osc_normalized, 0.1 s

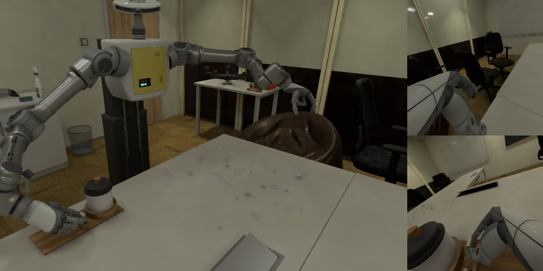R 430 -581 798, -4 80 -59, 99 -3 -12, 12, tips 15 28 134, 17 64 135, 7 48 72, -11 45 63. L 780 360 1014, 40 -18 -90, -55 -83 -8, 69, tips 12 -8 134, 26 -93 135, 7 -93 135, -11 -44 71. Base. Camera 1160 -887 1365, -57 73 -37, 78 62 2

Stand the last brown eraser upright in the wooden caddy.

[-0.005, -0.002, -0.012, 0.041, -0.035, 0.009, 1.00, 0.000, 0.007, 0.000, 0.001, -0.007, -0.001, 0.000, 0.000, -0.007, 0.000, 0.000, 0.000, 0.000, 0.000, 0.000, 0.000, 0.000, 0.000, -0.33, 0.000, 0.000, 0.000, 0.000, 0.000, 0.000, 0.000, 0.000, 0.000, 0.000, 0.000, 0.000, 0.000, 0.000, 0.000]
